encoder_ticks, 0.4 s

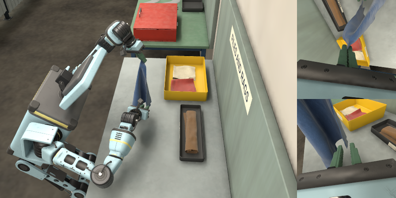R joints 111 25 -65 106 78 -44 5, 543 87 149, 28 88 -38, 95 -30 0, 19. L joints 168 24 -81 72 96 -112 -76, 535 173 411, 49 9 -87, -73 58 -35, 2. Torso joints 303. Base. Camera 706 -1137 1276, -9 75 -65, 100 9 -3
3306,2333,1311,3249,2930,1545,2108,19,3964,2322,1123,2869,3138,771,1179,2,303,0,0,2048

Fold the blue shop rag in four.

3310,2309,1292,3225,2916,1559,2113,19,3964,2322,1123,2869,3138,771,1179,0,303,0,0,2048
